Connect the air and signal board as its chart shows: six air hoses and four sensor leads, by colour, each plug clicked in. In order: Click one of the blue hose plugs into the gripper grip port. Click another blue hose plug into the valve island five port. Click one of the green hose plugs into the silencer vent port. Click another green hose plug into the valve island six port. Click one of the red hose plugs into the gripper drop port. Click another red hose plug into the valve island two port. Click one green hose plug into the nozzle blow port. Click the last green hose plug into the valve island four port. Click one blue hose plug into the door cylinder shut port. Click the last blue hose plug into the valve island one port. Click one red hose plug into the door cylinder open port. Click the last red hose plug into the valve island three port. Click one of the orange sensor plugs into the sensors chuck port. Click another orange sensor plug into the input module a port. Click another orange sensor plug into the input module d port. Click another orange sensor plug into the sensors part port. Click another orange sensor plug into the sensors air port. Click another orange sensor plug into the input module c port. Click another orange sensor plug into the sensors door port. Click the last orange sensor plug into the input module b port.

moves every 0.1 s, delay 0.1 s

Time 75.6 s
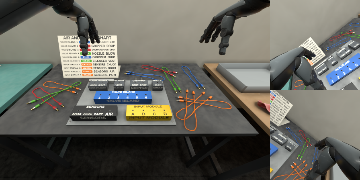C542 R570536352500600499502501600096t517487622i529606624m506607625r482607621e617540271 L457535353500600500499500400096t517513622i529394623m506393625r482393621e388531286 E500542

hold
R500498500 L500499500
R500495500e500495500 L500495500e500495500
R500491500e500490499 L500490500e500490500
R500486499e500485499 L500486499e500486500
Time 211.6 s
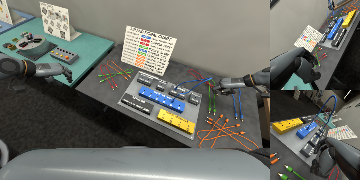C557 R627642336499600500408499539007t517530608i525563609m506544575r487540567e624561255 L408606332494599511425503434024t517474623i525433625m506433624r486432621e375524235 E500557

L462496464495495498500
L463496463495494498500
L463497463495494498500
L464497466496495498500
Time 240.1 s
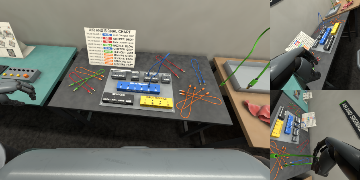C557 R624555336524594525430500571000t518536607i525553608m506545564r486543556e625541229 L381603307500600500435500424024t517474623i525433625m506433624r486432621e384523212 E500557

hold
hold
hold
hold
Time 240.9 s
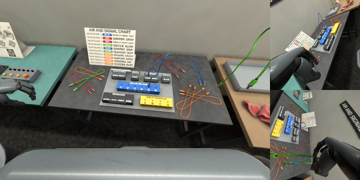C557 R624555336524594525430500571000t518536607i525553608m506545564r486543556e625541229 L381603307500600500435500424024t517474623i525433625m506433624r486432621e384523212 E500557

hold
hold
hold
hold
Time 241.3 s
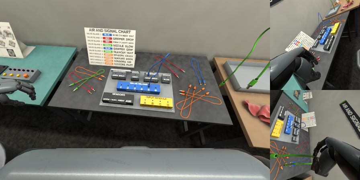C557 R624555336524594525430500571000t518536607i525553608m506545564r486543556e625541229 L381603307500600500435500424024t517474623i525433625m506433624r486432621e384523212 E500557

hold
hold
hold
hold
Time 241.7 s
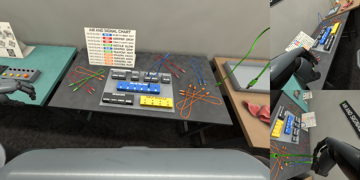C557 R624555336524594525430500571000t518536607i525553608m506545564r486543556e625541229 L381603307500600500435500424024t517474623i525433625m506433624r486432621e384523212 E500557

hold
hold
hold
hold
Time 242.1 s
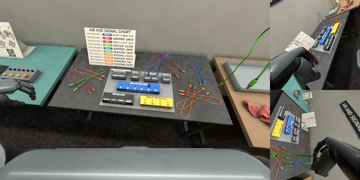C557 R624555336524594525430500571000t518536607i525553608m506545564r486543556e625541229 L381603307500600500435500424024t517474623i525433625m506433624r486432621e384523212 E500557

hold
hold
hold
hold
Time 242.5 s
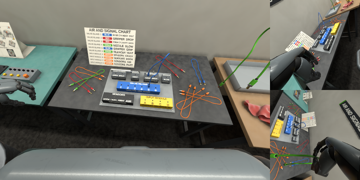C557 R624555336524594525430500571000t518536607i525553608m506545564r486543556e625541229 L381603307500600500435500424024t517474623i525433625m506433624r486432621e384523212 E500557

hold
hold
hold
hold
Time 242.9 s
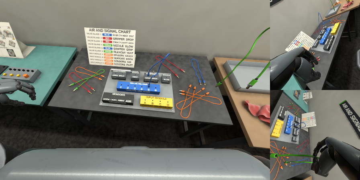C557 R624555336524594525430500571000t518536607i525553608m506545564r486543556e625541229 L381603307500600500435500424024t517474623i525433625m506433624r486432621e384523212 E500557

hold
hold
hold
hold
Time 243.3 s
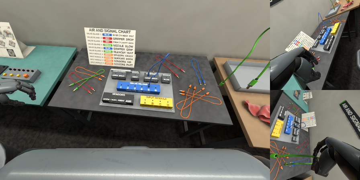C557 R624555336524594525430500571000t518536607i525553608m506545564r486543556e625541229 L381603307500600500435500424024t517474623i525433625m506433624r486432621e384523212 E500557

hold
hold
hold
hold
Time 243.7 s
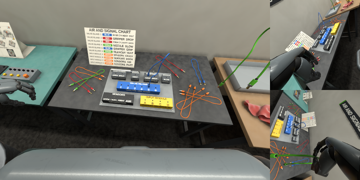C557 R624555336524594525430500571000t518536607i525553608m506545564r486543556e625541229 L381603307500600500435500424024t517474623i525433625m506433624r486432621e384523212 E500557

hold
hold
hold
hold
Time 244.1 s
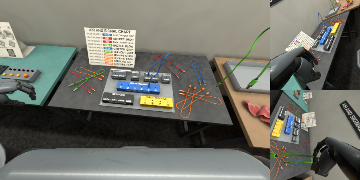C557 R624555336524594525430500571000t518536607i525553608m506545564r486543556e625541229 L381603307500600500435500424024t517474623i525433625m506433624r486432621e384523212 E500557

hold
hold
hold
hold
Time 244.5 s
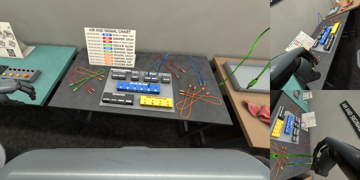C557 R624555336524594525430500571000t518536607i525553608m506545564r486543556e625541229 L381603307500600500435500424024t517474623i525433625m506433624r486432621e384523212 E500557

hold
hold
hold
hold
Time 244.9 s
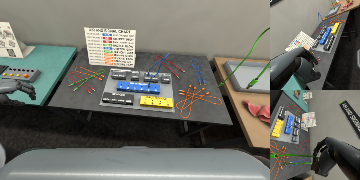C557 R624555336524594525430500571000t518536607i525553608m506545564r486543556e625541229 L381603307500600500435500424024t517474623i525433625m506433624r486432621e384523212 E500557

hold
hold
hold
hold
